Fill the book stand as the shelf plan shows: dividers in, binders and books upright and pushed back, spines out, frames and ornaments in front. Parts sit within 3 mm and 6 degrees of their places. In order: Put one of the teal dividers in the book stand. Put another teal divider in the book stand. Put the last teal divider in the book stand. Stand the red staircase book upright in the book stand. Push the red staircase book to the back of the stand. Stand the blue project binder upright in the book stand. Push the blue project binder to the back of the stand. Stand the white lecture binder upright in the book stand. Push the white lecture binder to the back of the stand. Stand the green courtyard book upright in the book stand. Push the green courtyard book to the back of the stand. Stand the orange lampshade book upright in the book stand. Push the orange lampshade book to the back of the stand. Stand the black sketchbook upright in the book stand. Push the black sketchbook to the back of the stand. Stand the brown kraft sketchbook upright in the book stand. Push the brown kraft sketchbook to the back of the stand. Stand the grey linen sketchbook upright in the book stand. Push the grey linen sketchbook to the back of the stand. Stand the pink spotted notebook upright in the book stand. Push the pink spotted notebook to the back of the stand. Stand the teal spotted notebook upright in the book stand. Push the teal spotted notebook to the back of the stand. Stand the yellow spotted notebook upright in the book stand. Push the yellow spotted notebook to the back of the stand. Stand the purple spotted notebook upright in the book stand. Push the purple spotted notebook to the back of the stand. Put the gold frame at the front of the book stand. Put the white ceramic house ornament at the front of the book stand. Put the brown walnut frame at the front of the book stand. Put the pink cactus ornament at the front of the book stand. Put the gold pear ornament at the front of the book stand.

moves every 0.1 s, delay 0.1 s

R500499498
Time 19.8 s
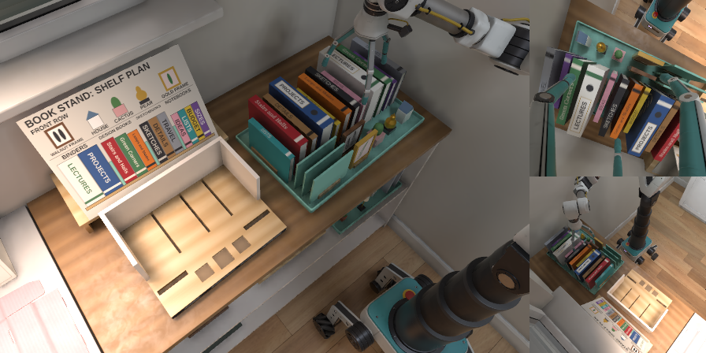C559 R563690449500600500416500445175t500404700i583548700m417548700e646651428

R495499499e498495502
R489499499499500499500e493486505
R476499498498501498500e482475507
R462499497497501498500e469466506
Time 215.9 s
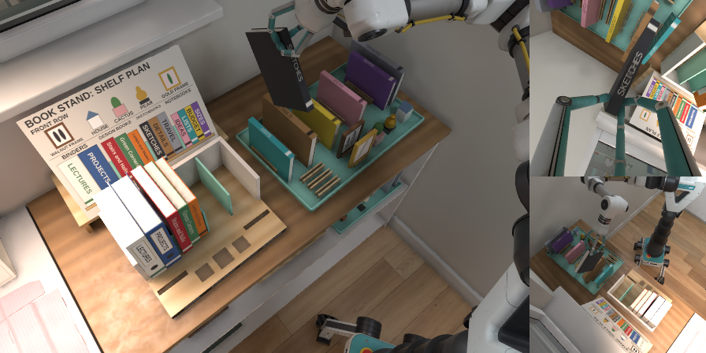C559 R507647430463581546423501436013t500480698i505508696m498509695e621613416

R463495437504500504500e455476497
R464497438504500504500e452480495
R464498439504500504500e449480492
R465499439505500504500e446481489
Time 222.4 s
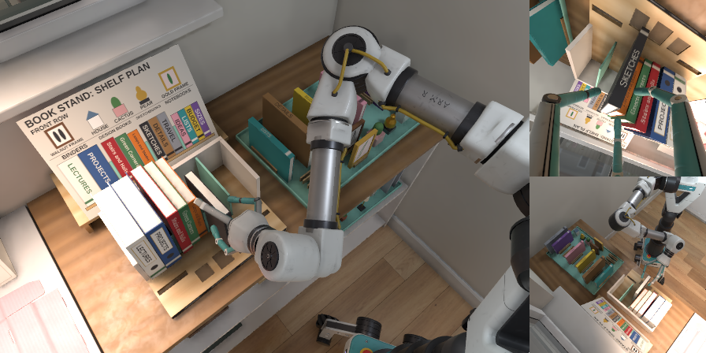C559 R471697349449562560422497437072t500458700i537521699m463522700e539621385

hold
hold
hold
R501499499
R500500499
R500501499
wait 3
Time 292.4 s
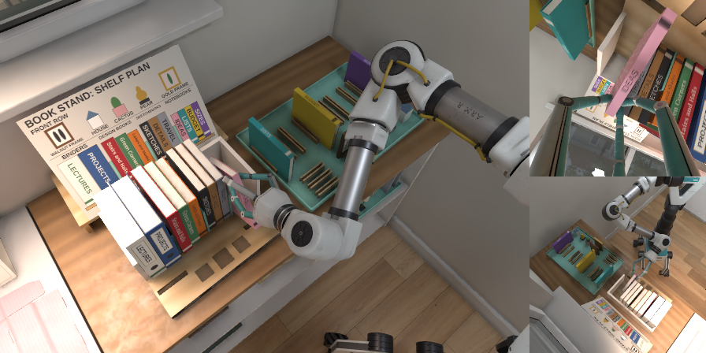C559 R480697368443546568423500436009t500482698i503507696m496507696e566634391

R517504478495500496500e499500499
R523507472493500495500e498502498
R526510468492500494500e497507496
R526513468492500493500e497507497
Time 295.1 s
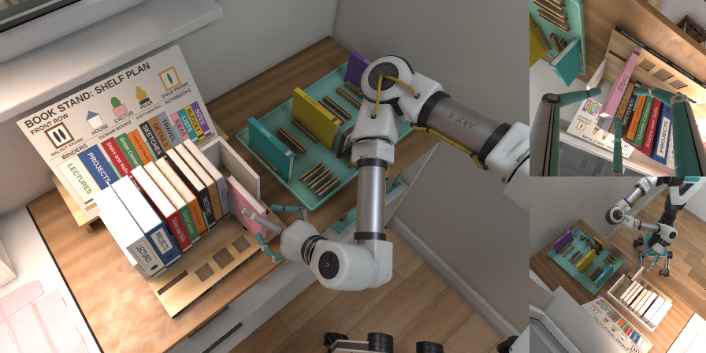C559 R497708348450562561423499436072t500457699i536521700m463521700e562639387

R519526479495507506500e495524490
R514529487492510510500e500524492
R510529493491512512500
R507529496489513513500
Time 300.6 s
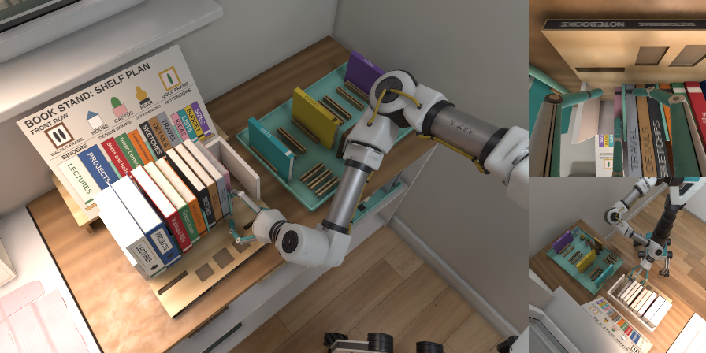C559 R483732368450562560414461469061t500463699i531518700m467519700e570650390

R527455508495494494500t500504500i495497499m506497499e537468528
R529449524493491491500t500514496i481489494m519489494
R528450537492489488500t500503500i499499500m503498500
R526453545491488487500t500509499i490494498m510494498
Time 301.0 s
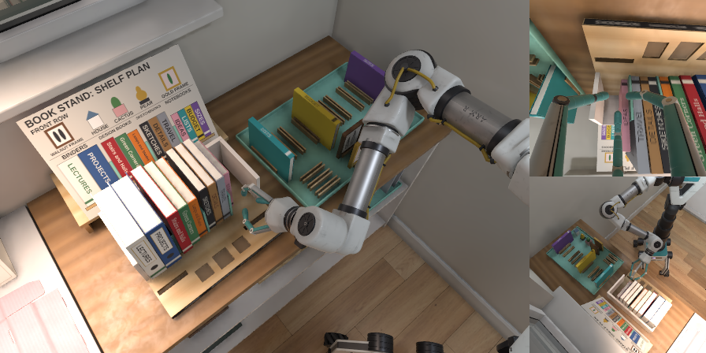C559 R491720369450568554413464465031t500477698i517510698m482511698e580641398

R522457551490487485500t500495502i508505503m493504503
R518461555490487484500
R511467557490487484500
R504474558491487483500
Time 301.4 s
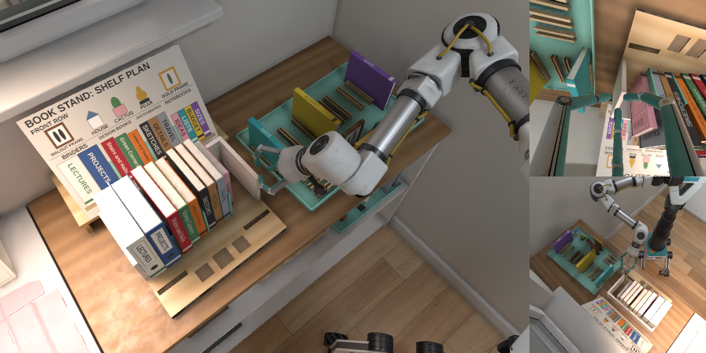C559 R499706386457581539414475455031t500477699i519511699m481511699e605628407

R496482560491488482500
R490490561491488482500
R483498561491489482500e468490497
R480504558492490482500e453490494
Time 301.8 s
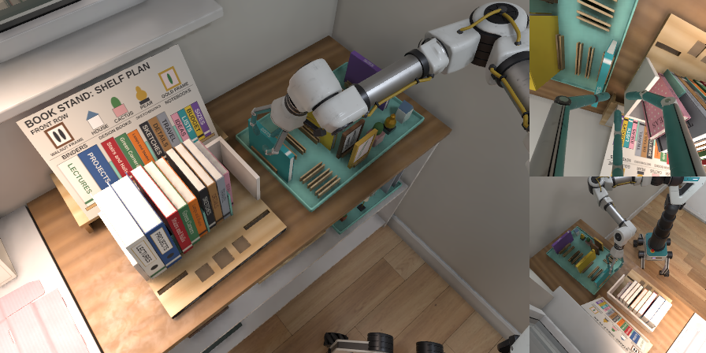C559 R499700406470593523417487445035t500476699i521512700m479512699e610624407

R480509549494491485500
R483512538496493489500
R489513525498496493500
R495512514499498496500
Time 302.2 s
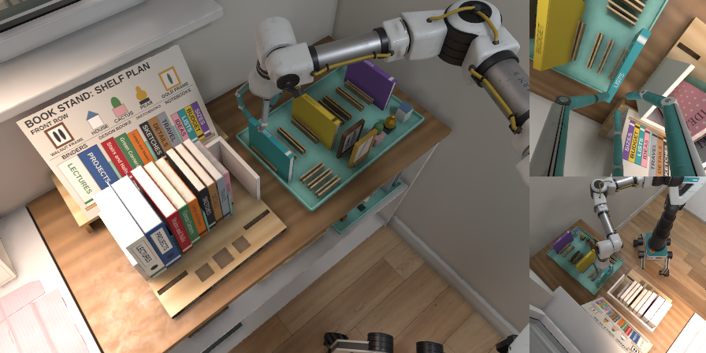C559 R493704424486598512423497437035t500476699i521512700m479512699e595621405

R498510506500499498500
R499507503
R500504501501500499500
hold
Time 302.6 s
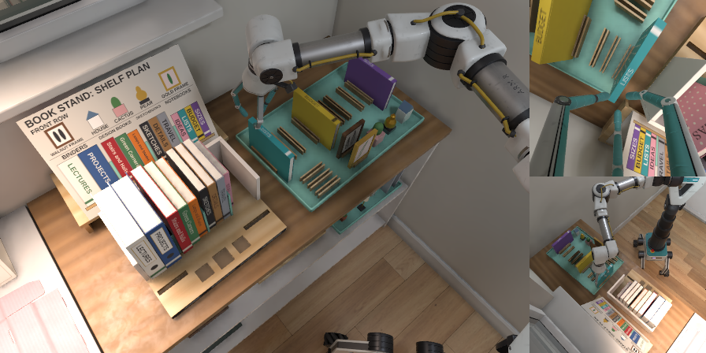C559 R492708428490599511424499435035t500476699i521512700m479512699e589622403

hold
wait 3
R501498498
hold
hold
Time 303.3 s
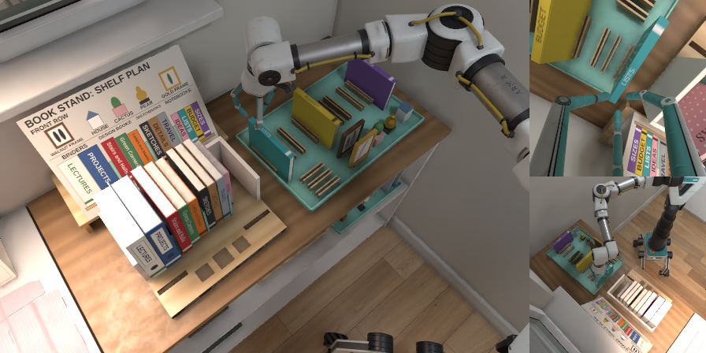C559 R492709428491599511424500435035t500476699i521512700m479512699e589622403

hold
R501498498
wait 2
R501502499
R501507498501500500500
R501512498
R501516498
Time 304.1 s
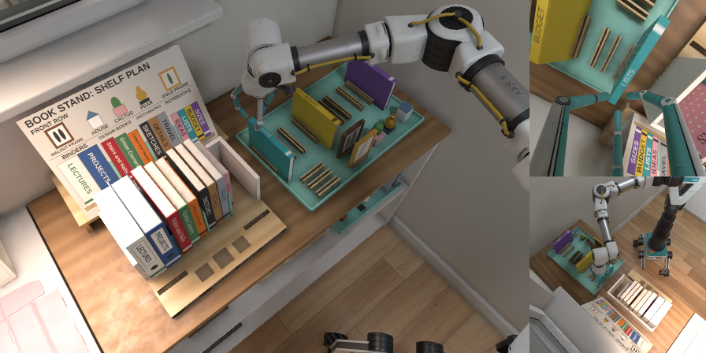C559 R492710428491599512424500435035t500476699i521512700m479512699e589623403

R501518499
R501518499
R501516499
R501513498
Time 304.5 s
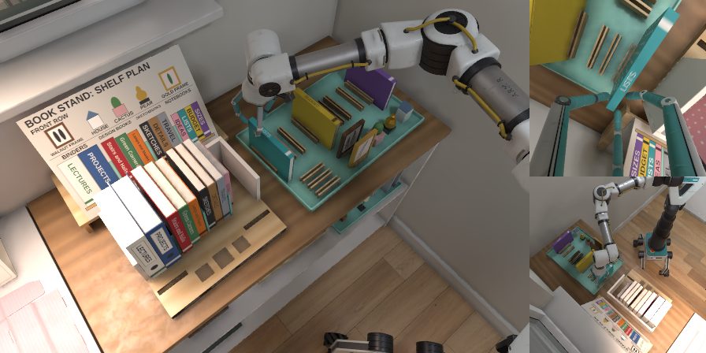C559 R492718428491599512424501435035t500476699i521512700m479512699e588625403

R501507499
R501503499
hold
hold
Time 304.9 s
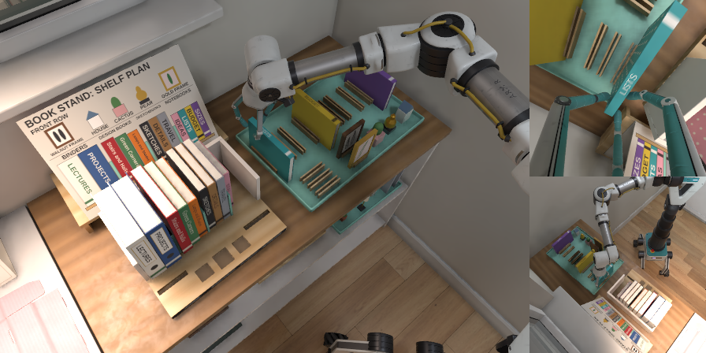C559 R491720428491599512424501435035t500476699i521512700m479512699e587626402

hold
Rt500502500i498498500m502499500
Rt500508500i493496500m507496500
Rt500511500i489494500m510494500
Rt500502500i496498499m503498499
Rt500513494i484489492m516489492
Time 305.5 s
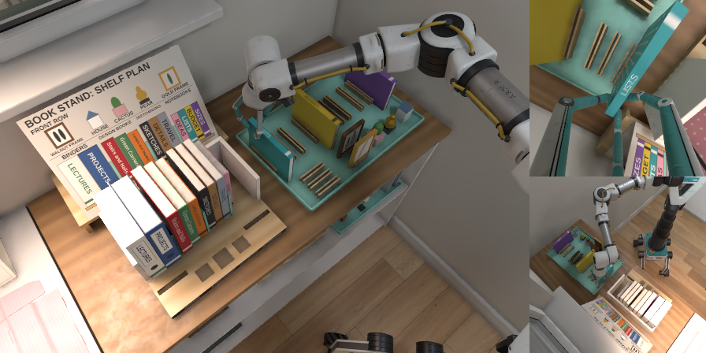C559 R491720428491599512424501435023t500482700i515509700m485509700e587626402

Rt500527488i471480483m530481483
Rt500534484i467477480m534477480
Rt500534485i476477485m523478486
R501497498t500536484i474475484m524475485
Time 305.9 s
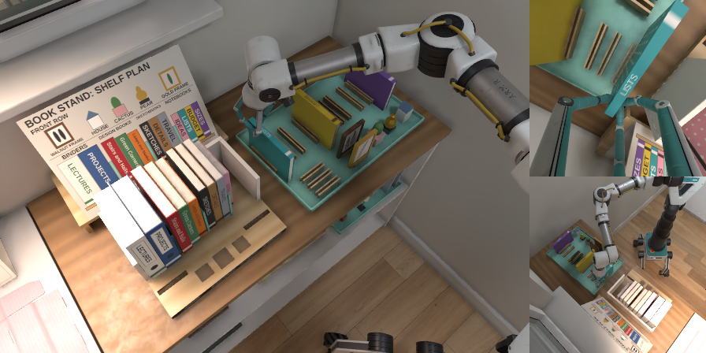C559 R492720428491599512424501435010t500483698i505508695m496508695e587626402

Rt500533486i475474484m523474485
Ri476473484m523473485
hold
Rt500535485i477473484m521473485
R501494499
R501487499501500500500i478473484m520473485
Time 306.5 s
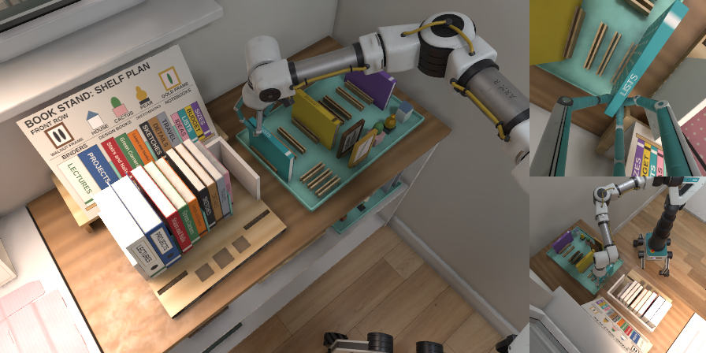C559 R491720428491599512424501435010t500482698i504507696m496507696e587626402

R501476499
R501466498502500501500i479472485m519472486
R501458498502500501500e504488502
R501454497503500502500i481472485m517472486e506486502
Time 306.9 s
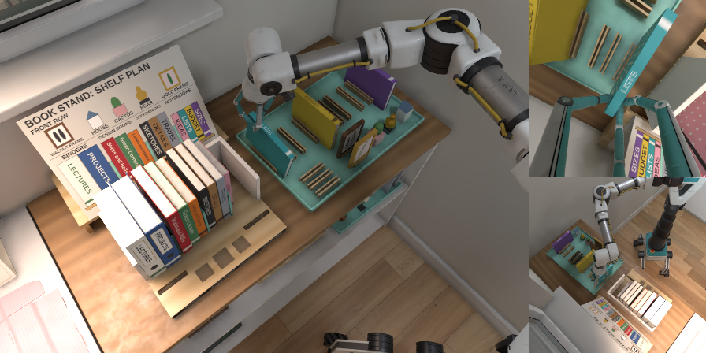C559 R491713428490599513424501435009t500482698i504506696m496506696e589625403

R502454497505500504500
R504456496510500507500i483472485m516472487
R505461495514500511500
R506465494516499513500t500537484i484471486m514472488
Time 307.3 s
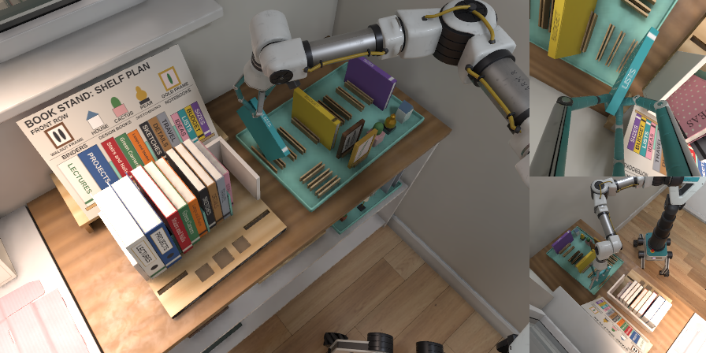C559 R491698428484596521424501436009t500481698i504506696m496506695e594620405

R504462491515499513500
R502453486513500511500i485471487m512472489
R498446476511500509500
R496444465511500509500i486471487m511471489
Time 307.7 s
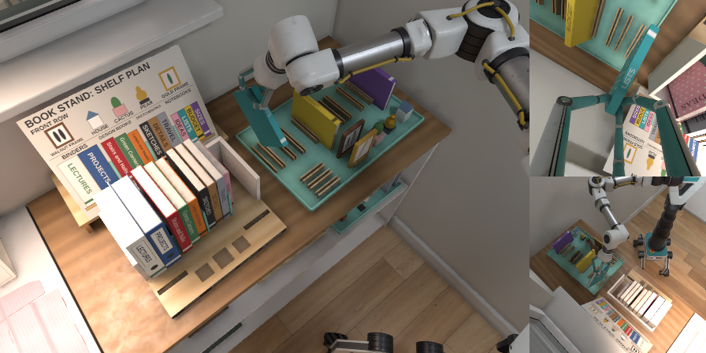C559 R491681425469587539424501435009t500481698i505505696m496505696e605620407

R494449454512500510500
R493455446513501511500e491493498
R492462440514501512500e483492497
R491469436515501513500
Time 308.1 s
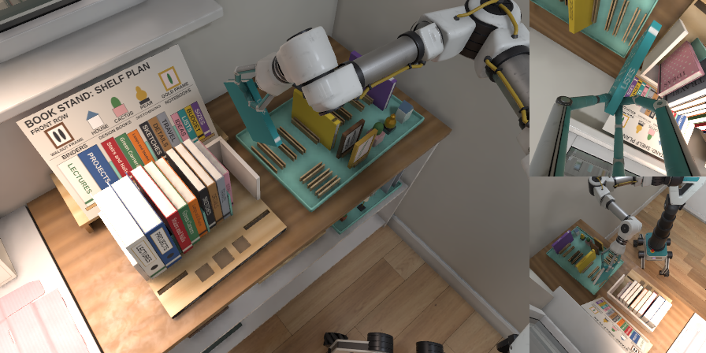C559 R488667412460577550423501436009t500480698i505504696m496504696e604619407

R491478433516501514500
R491487432516500514500
R492495437515500513500
R494502446513500511500e458506487
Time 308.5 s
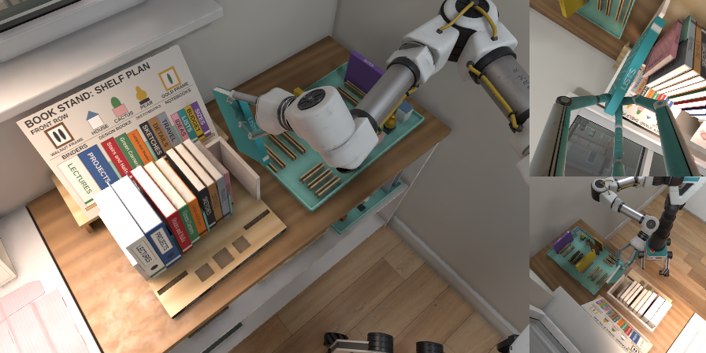C559 R484659390449559563423501436009t500480698i505504696m496504696e593618404

R496508460509500508500
R498510474506499505500
R500510485503499503500
R501509492t500539483i487472488m510472489
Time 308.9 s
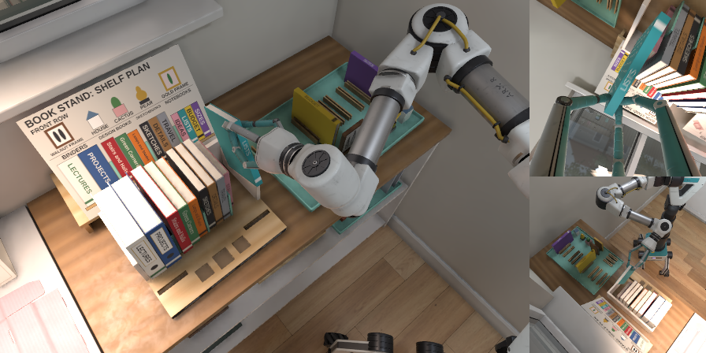C559 R482661378444547568423500436009t500480698i505504696m496504696e580620399

R501506496501500501500
hold
hold
hold
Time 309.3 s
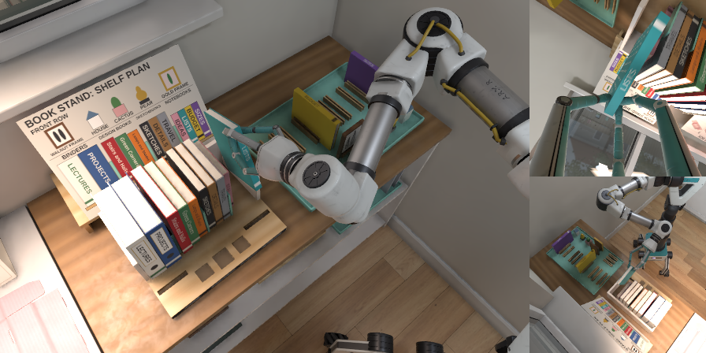C559 R482663377443546568423500436009t500480698i505504696m496505696e578621399

hold
hold
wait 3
R501504498e505498502
R502511499500499501500
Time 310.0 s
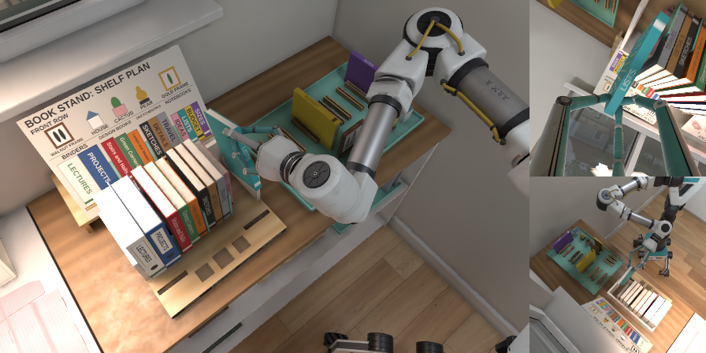C559 R482663377443546568423500436009t500480698i505504696m496505696e578621399

R502523499
R502535499
R499543498
R497546495e493519496
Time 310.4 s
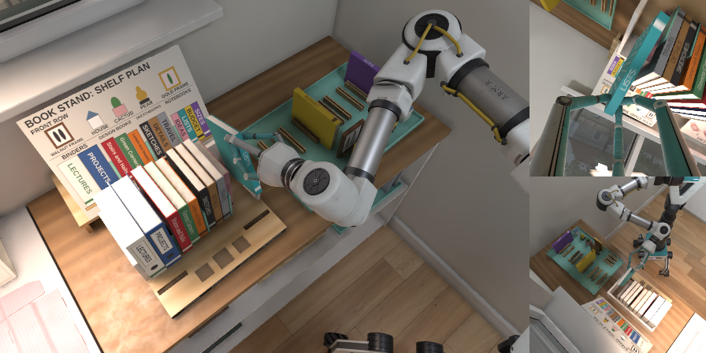C559 R482671377442545568424499435009t500480698i505504696m496505696e578624399

R496547493t500540482e491518495
R496546493e490517494
R497540495e493517495
R498532496e495513496
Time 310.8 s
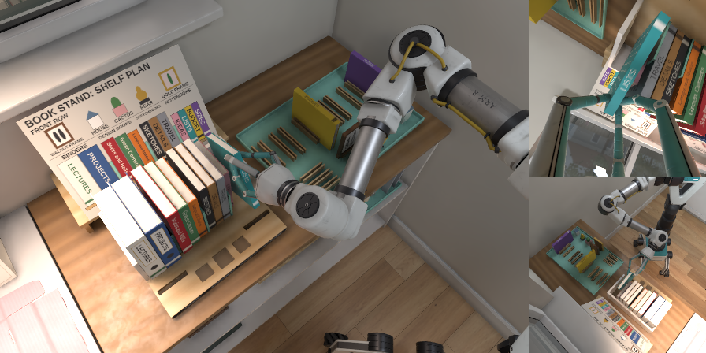C559 R480689375442545568424499435009t500480698i505504696m496505696e573632396

R500523497e498509498
R501516497
R504510495499500499500
R508506491497500498500
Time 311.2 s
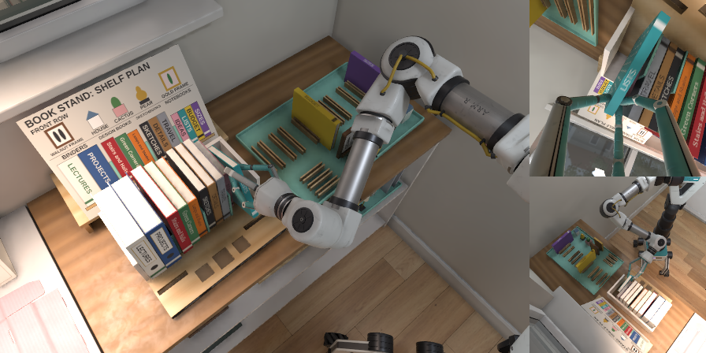C559 R480698375442545568424499435009t500480698i505504696m496505696e572634395

R513507485494499496500
R517509480493500494500
R519512477491500493500
R519513477491500492500
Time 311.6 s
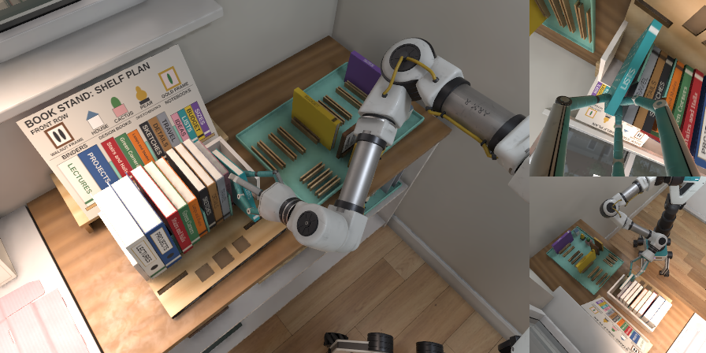C559 R484700370443550565424498435009t500480698i504504696m496504696e572635395

R516512481492500493500
R512510486494500495500m509473490
R507506491496500497500
hold
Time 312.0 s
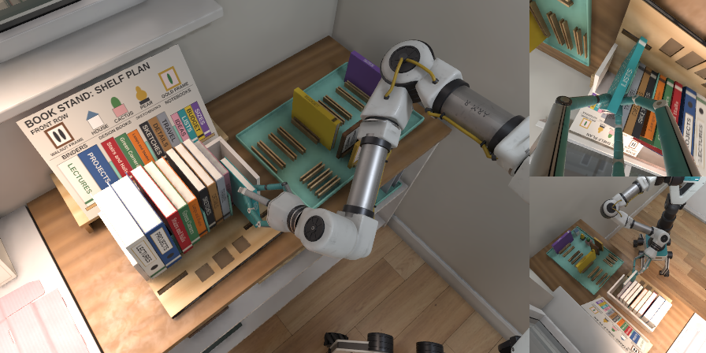C559 R489704364447560561424498436009t500480698i505504697m496504696e572636394

R502501498
hold
hold
hold
Rt500485500i510506499m490505499
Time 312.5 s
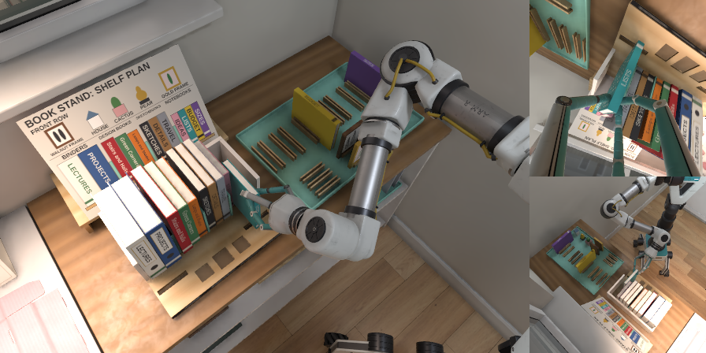C559 R490705362448561560424498436009t500480698i505504697m496504696e572636394

Rt500485501i508505498m492505498
Rt500483502i507505498m493505498
R501499499t500483501i513508502m487509502
Rt500492500i518510504m482510504e501496501
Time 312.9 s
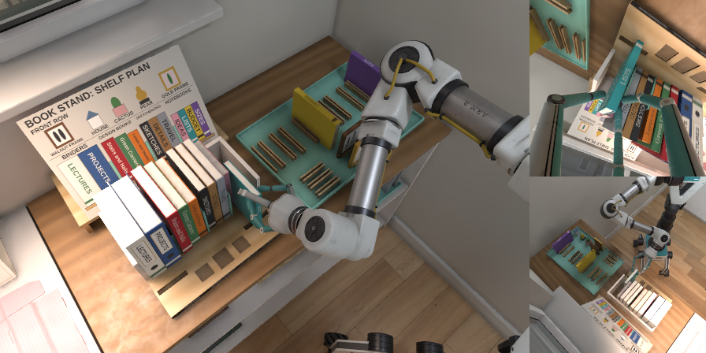C559 R490705363448562559424498436033t500462699i513509694m488509694e572636394

Rt500498500i519510504m480510504
Ri514507502m485507503
hold
Rm497501501
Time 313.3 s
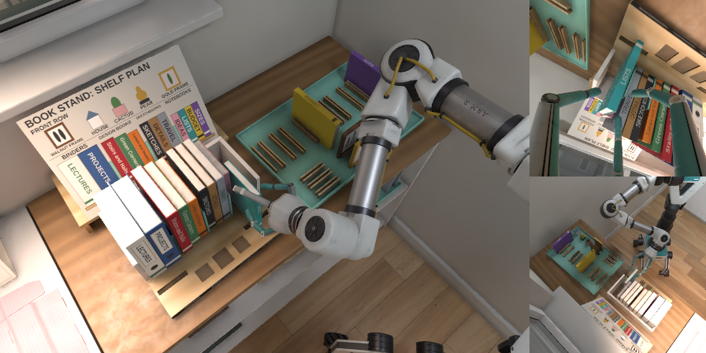C559 R490706363448562559424498436068t500457699i533520699m467520699e572635394

hold
hold
R504501494
R509505487
R517511478
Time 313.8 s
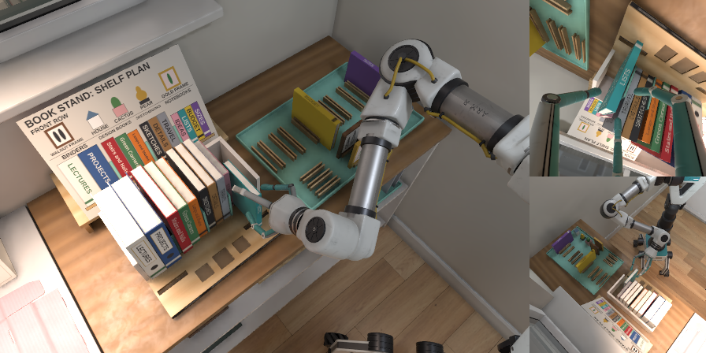C559 R491706362448562559424498435072t500457699i536521699m463521700e572635394

R523516471500501500500
R524521473497504503500
R521526478494507506500
R515529488492511510500e500523494
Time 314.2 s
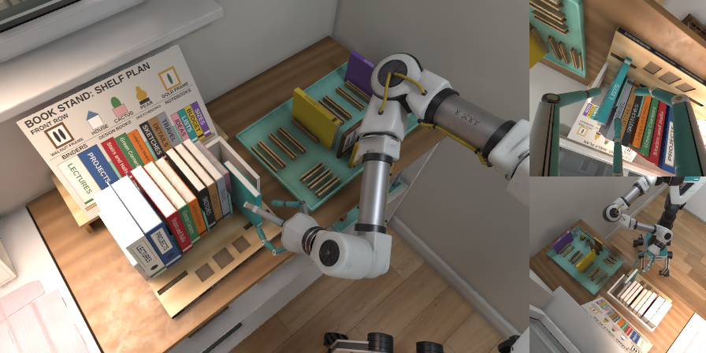C559 R498712353449562559422495437072t500457699i536521699m463521700e568641391

R510530494490513512500
R507531498489514513500
R506530499489515513500
R506528499490514513500
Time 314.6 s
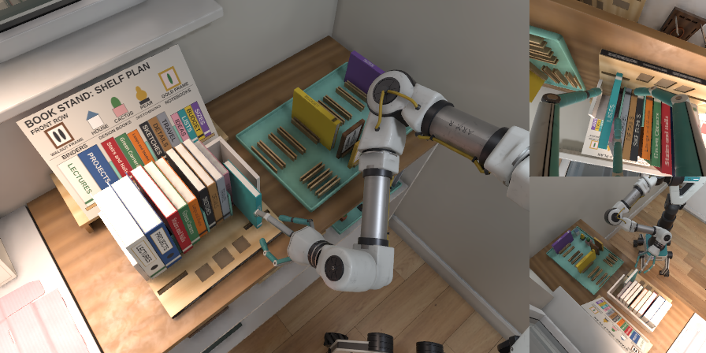C559 R502724352450562560415475454072t500457699i536521699m463521700e569652388

R504525500491512511500
R501518503493509508500
R496511508495506506500e506500504
R489504515
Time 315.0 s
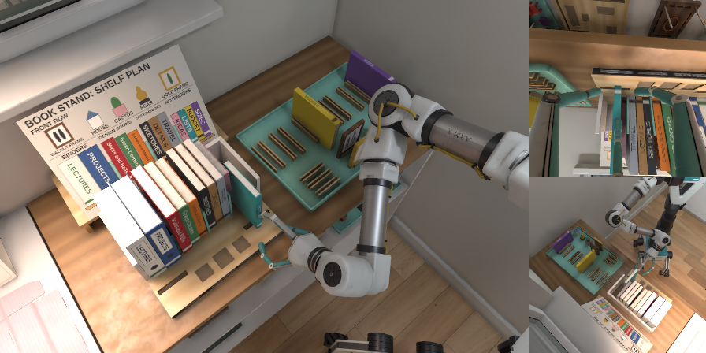C559 R502731352450562560413463467072t500457699i536521699m463521700e571657387

R483501522
R478499527
R476499528m497501500
R479499524m497502500
